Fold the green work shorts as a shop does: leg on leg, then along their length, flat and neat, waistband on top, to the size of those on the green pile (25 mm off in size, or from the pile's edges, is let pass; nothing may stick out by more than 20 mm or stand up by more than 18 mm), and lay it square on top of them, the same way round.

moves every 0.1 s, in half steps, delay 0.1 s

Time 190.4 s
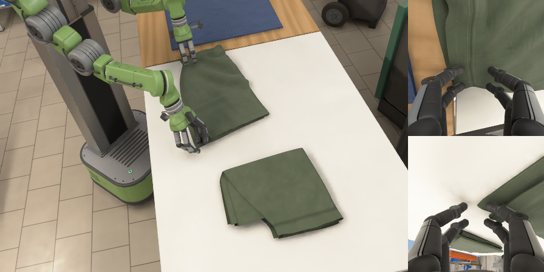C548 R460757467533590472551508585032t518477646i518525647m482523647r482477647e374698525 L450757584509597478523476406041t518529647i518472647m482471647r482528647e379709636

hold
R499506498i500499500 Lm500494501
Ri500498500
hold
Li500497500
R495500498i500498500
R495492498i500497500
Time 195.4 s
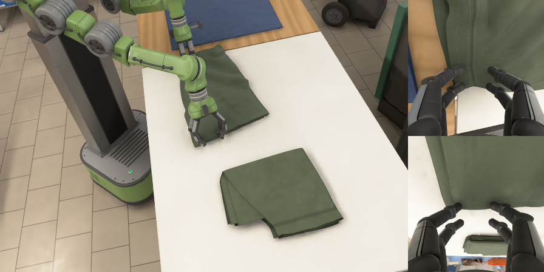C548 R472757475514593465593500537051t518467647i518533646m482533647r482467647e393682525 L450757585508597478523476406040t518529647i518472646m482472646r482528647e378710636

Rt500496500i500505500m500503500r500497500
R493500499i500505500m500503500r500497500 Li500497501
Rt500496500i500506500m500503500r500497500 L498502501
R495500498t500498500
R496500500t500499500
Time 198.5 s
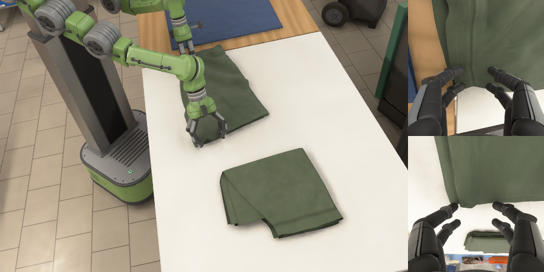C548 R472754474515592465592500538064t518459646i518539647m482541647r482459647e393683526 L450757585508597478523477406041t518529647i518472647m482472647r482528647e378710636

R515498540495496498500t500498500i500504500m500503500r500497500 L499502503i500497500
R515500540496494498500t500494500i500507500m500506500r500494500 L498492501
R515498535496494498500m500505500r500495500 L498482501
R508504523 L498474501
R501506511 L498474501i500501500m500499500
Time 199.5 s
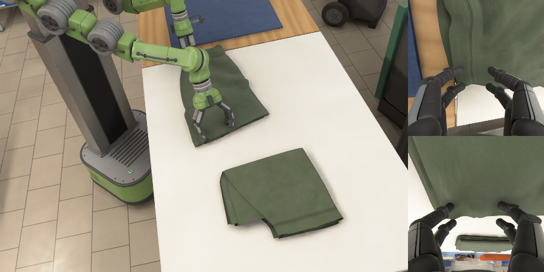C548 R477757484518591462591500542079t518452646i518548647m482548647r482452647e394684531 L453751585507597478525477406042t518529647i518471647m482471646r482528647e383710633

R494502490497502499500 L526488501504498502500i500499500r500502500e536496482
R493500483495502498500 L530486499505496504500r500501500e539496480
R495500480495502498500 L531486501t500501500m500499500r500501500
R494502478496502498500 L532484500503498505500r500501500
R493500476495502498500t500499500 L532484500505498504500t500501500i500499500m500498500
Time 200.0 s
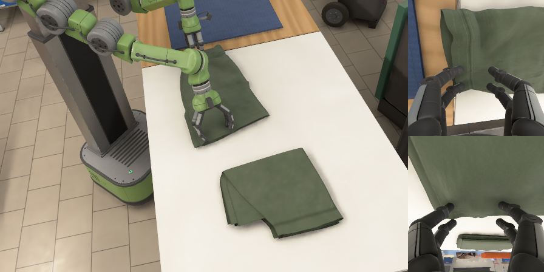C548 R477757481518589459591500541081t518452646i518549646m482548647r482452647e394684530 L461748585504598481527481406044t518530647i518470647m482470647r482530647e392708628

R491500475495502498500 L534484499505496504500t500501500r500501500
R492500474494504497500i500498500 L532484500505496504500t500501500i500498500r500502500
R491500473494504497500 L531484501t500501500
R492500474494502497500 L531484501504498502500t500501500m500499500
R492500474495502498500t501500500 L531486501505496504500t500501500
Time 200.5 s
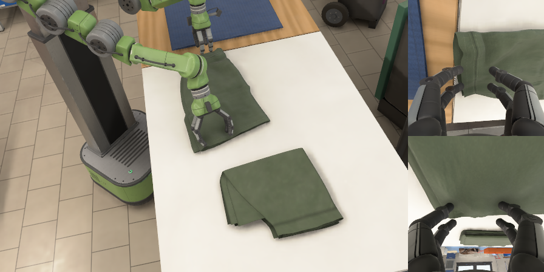C548 R476757474520587455592500539081t518452646i518549646m482548647r482452647e393684528 L470744586501599484530485406047t518531647i518468647m482469647r482532647e402705624

R492500477495504498500i500498501 L528486500t500501500i500499500m500499500r500501500
R492500477495504498500 L526486501502498503500t500501500m500499500
R493500479495502498500 L523488501502498503500t500501500i500499500m500499500r500501500
R494500481495502498500i500497500 L519488501504498502500
R494500485 L513490499503498501500
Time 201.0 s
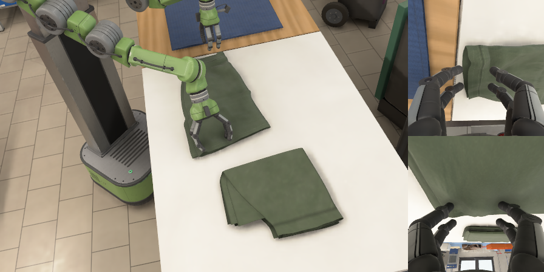C548 R475757469520585451593500537081t519452646i518549647m482548647r482452647e393684527 L477741586497599487533489406049t518533646i518468647m482468647r482532647e410701621

R495500491497502499500t499499501 L509494500
hold
hold
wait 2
Rt500501499
L496498498
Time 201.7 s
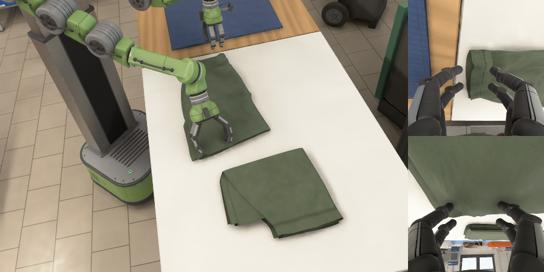C548 R475757467520584450593500536080t518452647i518548646m482548647r482452647e393683526 L479740586497599488534490406049t518533646i518467647m482468647r482533647e412701621

hold
hold
hold
R496502500 L501510481498500497500
L505524460494502494500
L509534442492502491500
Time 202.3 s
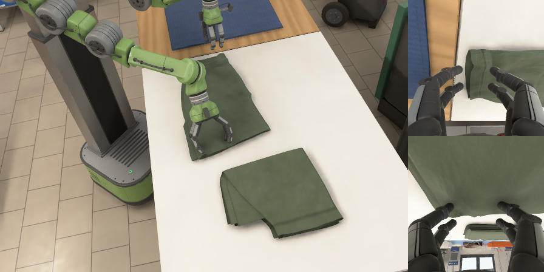C548 R475757467520584449593500536080t518452646i518548646m482548647r482452647e393683526 L479742583499599487534488407049t518533646i518467647m482467647r482533647e412703620

L510538437491502489500
Rt501500501 L508536440491502489500
Ri500499501 L506532450492502491500
L502526471494502494500
Rt500501500 L500522491
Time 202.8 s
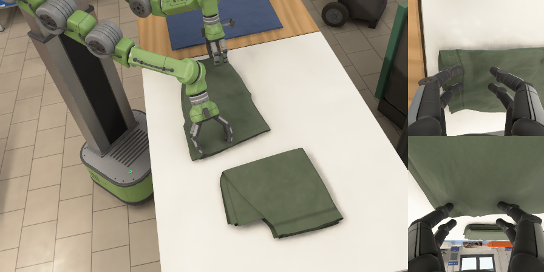C548 R475757467520584450593500536080t519452647i518548647m482548647r482452647e393683526 L482751569506598481530480407049t518533646i518467647m482467647r482533647e412708617

L498520504
Ri500499500 L497520506
L496520505
L496518505
L497512506
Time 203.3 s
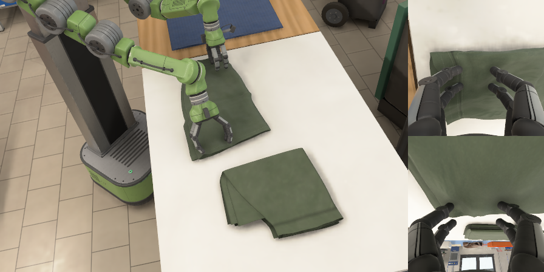C548 R475757467520584450593500536080t519452647i518548647m482548647r482452647e393683526 L481756570506598480530479407049t518533646i518467647m482467647r482533647e410709618

L495504507
L496502509
L495502512i500498500m500498500
L495500512i500497500
Rt500500499 L494500513m500497501
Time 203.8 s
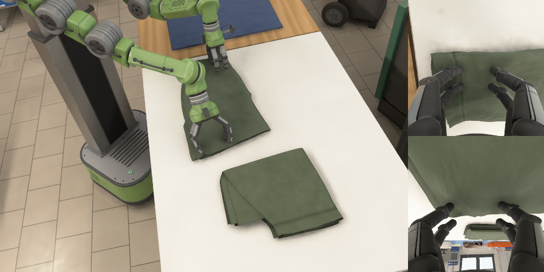C548 R475757467520584450593500536080t519452647i518548647m482548647r482452647e393683526 L481757572506598480530479407047t518533646i518469646m482469646r482533647e409710620

L494500513i500496501m500496501
L493500513
R496502500i500499500 L495500512i500496501
L495502512m500495501
Rt500500501 L495502512
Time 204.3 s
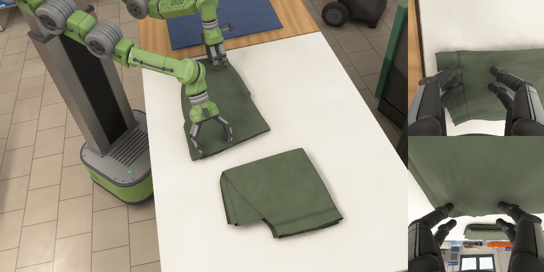C548 R475757467520584450593499536080t519452646i518548647m482548647r482452647e393683526 L480757575506598480530479407048t518533646i518468646m482469646r482533647e407710621

L496502509i500495501m500495501
L497502506
Li500494501m500494501
hold
hold
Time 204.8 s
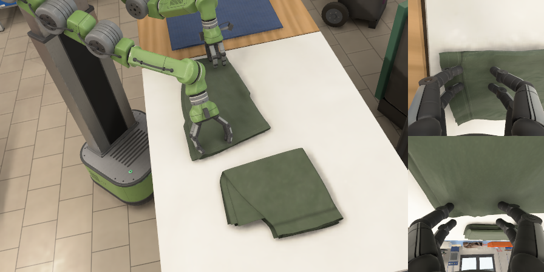C548 R475757467520584450593500536080t519452647i518548646m482548647r482452647e393683526 L480757576506598480530479407049t518533646i518467647m482468647r482533647e407710621

L498502501
R495496503 L498498501
R496486505 L498490501m500494500
R495478507 L498484501
R495470507 L498480501i500498500m500497500
R488470516498496501500t500501500m500499500r500501500 L498480504i500502499m500503500
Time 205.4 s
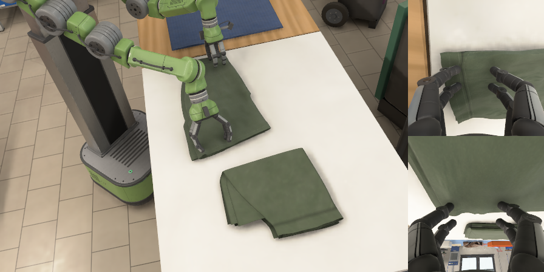C548 R475755468520584450593500536080t519452647i518547647m482548647r482452647e391686528 L480755577506598480530479407053t518533646i518463647m482463647r482533647e407710621

R484472528499488503500 L498486508504498502500i500503499m500504500
R475478542501482506500i500497500m500497500r500503500 L501492513506498506500m500504500
R473480550502478508500t500506500i500490500m500490500r500510500 L504492519507496508500i500502500
R473482554503476510500t500501500i500498500m500498500r500502500 L505492520507496508500
R473482561503474510500t500507499i500490499m500490499r500510499 L504494523507496508500
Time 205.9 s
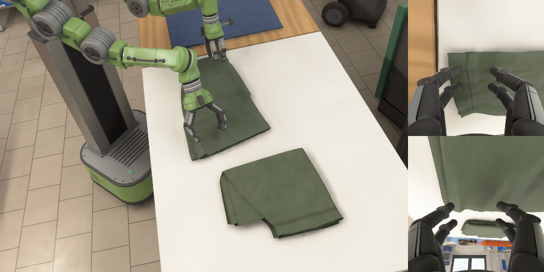C548 R470749477523585453587503549071t519455647i518542647m482542647r482458647e382695533 L480752580503599484533484407050t518533646i518466646m482466647r482533647e410708621

R473482566503472510500t500500499i500503500m500503500r500497500 L504494523507496508500
R472484573503468510500t500499500m500503500r500497500 L504492523507496508500
R473484578504466511500t500499500i500504500m500504500r500496500 L503492521507496508500
R472486580502466512500i500501500m500501500r500499500 L503494517506498506500
R474488584503466514500t500503500i500496500m500496500r500504500 L500496512503498505500
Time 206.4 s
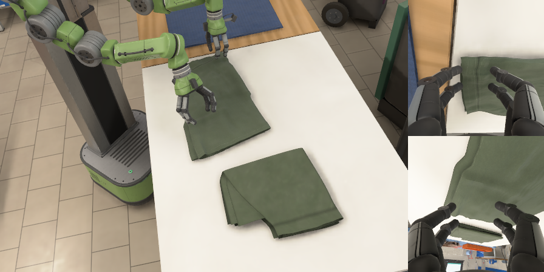C548 R463744495527589462571509570071t519456646i518543647m482543646r482457646e372701540 L482751586496599489537492407050t518533646i518467647m482466647r482533647e414705620

R475492585503464514500t500507500i500489499m500489499r500511499
R476494587505462513500t500502500i500498500m500498500r500502500
R477496589505462513500
R480496590505462513500t500499500i500503500m500502500r500498500
R481498591503462514500t500501500
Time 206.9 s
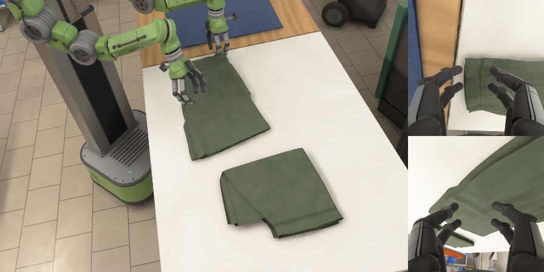C548 R458743518527592473543513589063t518460646i518539647m482539646r482461646e366703547 L482751587494599490537493408050t518533646i518467647m482466647r482533647e414704620

R482500590503462514500t500502500i500497500m500497500r500503500
R482504590505462513500t500508499i500488499m500489499r500511499
R486506589505462513500t500501500i500498500m500498500r500502500
R487508588505464513500t500508500i500489499m500489499r500511499
R488508585504466511500t500499501i500503501m500503501r500497501 L498498501
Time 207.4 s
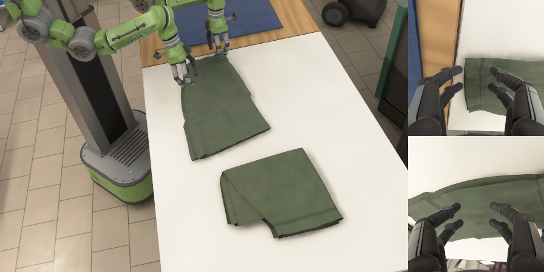C548 R454744541523596484510514599053t518464646i518533646m482533646r482467646e365702552 L482751587494599490537493408050t518533646i518467647m482466647r482533647e415704620

R490508584504466511500
R492512578504468511500t500498501i500504501m500504501r500496501
R494512575503470510500i500501500
R496514569503472510500t500502500i500499500m500499500r500501500
R497514564504474507500
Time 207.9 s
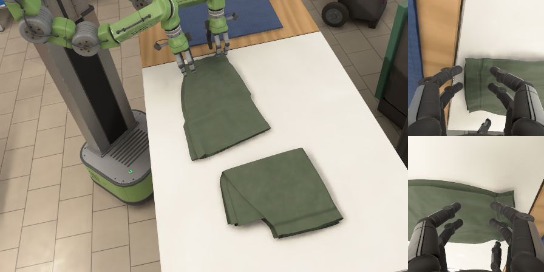C548 R452747562516598492481511597053t519465647i518534647m482535647r482466647e367701558 L482751587494599490537493408050t518533646i518467647m482466647r482533647e415704620

R499516558504476507500i500499500
R500518553504478507500m500499500r500501500
R501512538503484505500
hold
hold
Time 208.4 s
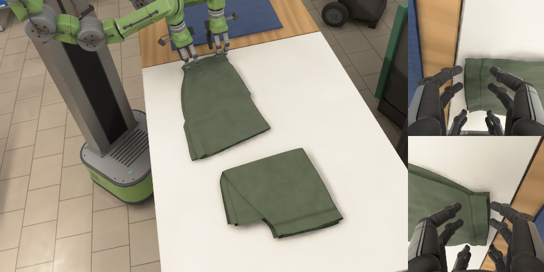C548 R452751575511599497463507593051t518466647i518534647m482534647r482467647e370699561 L482751587494599490537493408050t518533646i518467647m482466647r482533647e415704620

R497498499
hold
R498506501 L497506499
R498520501 L497520499
R497532499 L497530499
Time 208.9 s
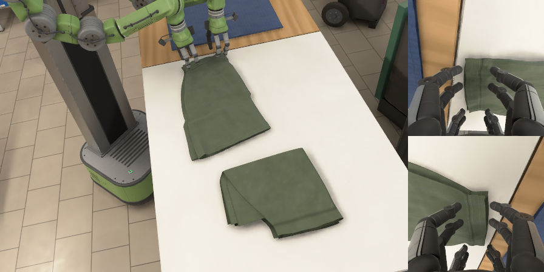C548 R452752575511599497463507593051t518466647i518534647m482533647r482467647e370700561 L482752587494599490537493408050t518533646i518467647m482466647r482533647e414705620

R499534498 L497534499
R499528498 L496528500
R497516499 L496516500
R496508500 L496508500
R497504499 L497504499
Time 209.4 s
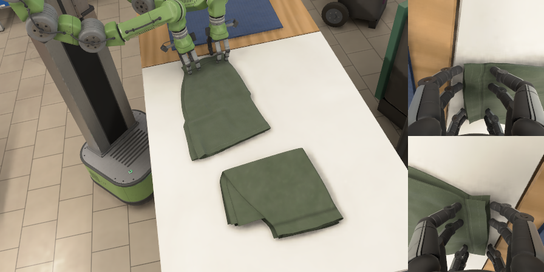C548 R453759575511599497463507593051t518467647i518534647m482533647r482467647e370701561 L482759587494599490537493408050t518533646i518467647m482466647r482533647e414707620

R497506499 L497504499
R497508499 L497508499
hold
R499508498
Rt500501500
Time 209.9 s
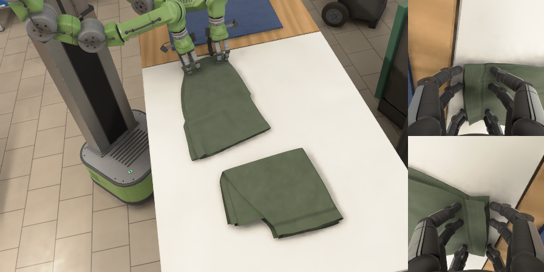C548 R452759575511599498463506593051t518466647i518533646m482533647r482467647e370701561 L482759587495599490537493408050t518533646i518467646m482466647r482533647e414707620

Li500500501
Rt500501499
Rt500502500i500499501m500498500r500502500 Lt500499500i500501501m500502500r500498500
Rt500511498i500486498m500485497r500515497 Lt500490498i500514498m500515497r500485497
R498506497t500520494i500473492m500472491r500528491 Lt500481495i500526493m500528492r500473492
Rt500526492i500465488m500466487r500534487 Lt500477493i500532489m500532488r500468488
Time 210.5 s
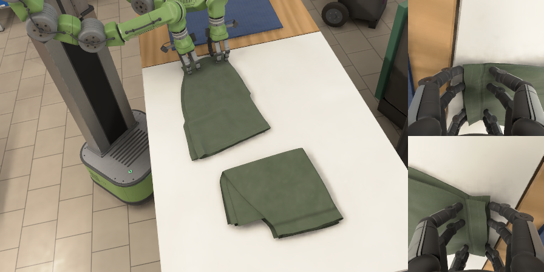C548 R453760575511599498463506593030t518476645i518522644m482520644r482480644e370701561 L482760586495599490537493407030t518524645i518478644m482479644r482520644e414707620

Rt500516496i500480494m500481494r500519494 L498502501t500486496i500518494m500517494r500482494
Rt500505501i500496501m500495501r500505501 Lt500495500i500504501m500503501r500496501
Rt500501502i500501503m500499502r500501503 Lt500500502i500497504m500498503r500501503
Rt500500502i500502503m500501502r500499503 Lt500502503i500496504m500497503r500503503
Rt500499501i500503502m500501501r500498502 Lt500503502i500496502m500496502r500504502
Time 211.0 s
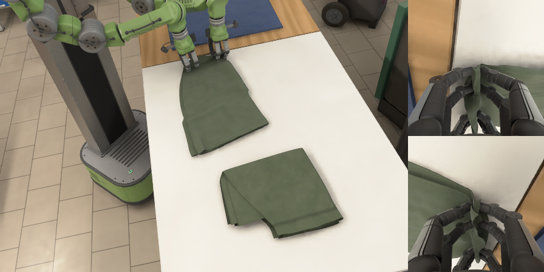C548 R453759575512599497463507593010t518485644i518511643m482512644r482490643e370702561 L482760587495599490537492408009t518514643i518488643m482490643r482510643e414707620

Rt500494501i500508502m500507502r500492502 Lt500507503i500492503m500491503r500509503
Rt500489502i500514503m500513503r500486503 Lt500512503i500487503m500486503r500515503
Rt500488502i500514502m500514502r500484502 Lt500513502i500487502m500486502r500515502
Rt500489502i500512502r500486502 Lt500512501i500489501m500490501r500513501
Rt500491501i500510501r500490500 Lt500509501i500491501r500510501
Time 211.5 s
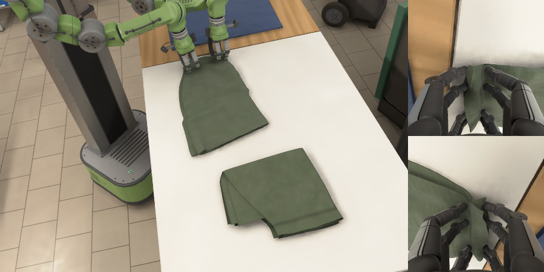C548 R453759575512599497463507593033t518475646i518523645m482526647r482474646e370702561 L482759587495599490537492408033t518526646i518477646m482474646r482526646e414707620

Rt500493501i500510501r500494500 L497504499t500507501i500492501r500507501
Rt500495501i500509502m500501500r500499500 Li500492502
Rt500499500i500502501m500499500r500501500 Lt500500501i500497501r500499500
Rt500512497i500485497m500483495r500517496 L496504500t500488498i500514497m500516496r500482496
Rt500523492i500469488m500468487r500532488 Lt500476492i500530488m500532487r500466487
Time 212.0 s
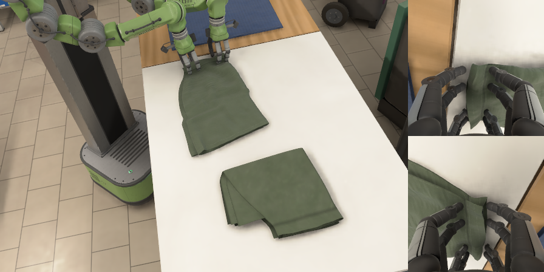C548 R453759575511599497463507593037t518472646i518525645m482524646r482473646e370701561 L482759586495599490537493407036t518528646i518476645m482475646r482528646e414707620

Rt500531488i500459480m500460479r500541480 Lt500469487i500541479m500541479r500458479
R497502499t500521492i500473487m500475488r500526488 Lt500480492i500527488m500526488r500474488
Rt500510498i500489497m500487496r500514496 Lt500492498i500510498m500511497r500488497
Rt500508498i500491498m500490497r500512497 Lt500493499i500507499m500508499r500490498
R496502498t500501501i500500502m500499501r500503501 L497502499t500500501i500497502m500499502r500499501
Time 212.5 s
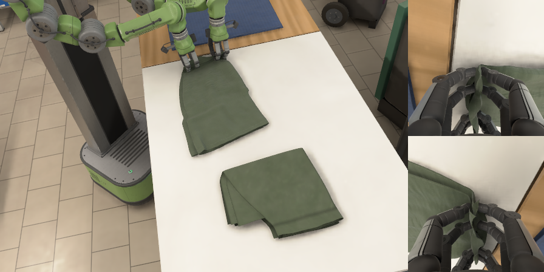C548 R453760575512599497463507593005t518486643i518507641m482508642r482489642e370702561 L482760586495599490537493408002t518513643i518495640m482493641r482510642e413707620

Rt500494502i500511504m500511504r500492503 L499502498t500507503i500486506m500488505r500509504
Rt500491503i500515505m500514505r500488504 Lt500510503i500483506m500484505r500513504
Rt500490503i500515504m500515504r500487504 Lt500511503i500484504m500485504r500514504
Rt500492503i500512503m500508502r500489503 Lt500510503m500492502r500512503
Rt500493502i500510502m500503500r500493501 Lt500507502i500491502r500509502
